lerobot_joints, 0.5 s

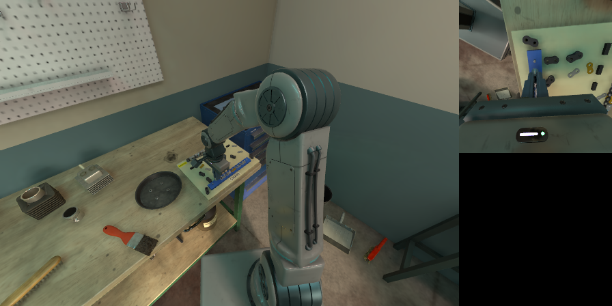R joints 0 21 24 119 -12 42 84, 456 147 65, 0 0 -100, 80 60 0, 4. Torso joints 528. Base. Camera 5 141 643, 71 -8 -70, -11 -99 0
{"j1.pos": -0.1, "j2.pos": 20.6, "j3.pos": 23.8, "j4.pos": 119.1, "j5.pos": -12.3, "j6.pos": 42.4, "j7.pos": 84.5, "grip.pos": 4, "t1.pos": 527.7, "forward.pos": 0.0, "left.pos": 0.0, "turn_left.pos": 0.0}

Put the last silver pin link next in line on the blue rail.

{"j1.pos": -0.5, "j2.pos": 21.2, "j3.pos": 23.4, "j4.pos": 119.3, "j5.pos": -12.7, "j6.pos": 41.6, "j7.pos": 85.4, "grip.pos": 0, "t1.pos": 527.7, "forward.pos": -0.1, "left.pos": 0.0, "turn_left.pos": 0.0}
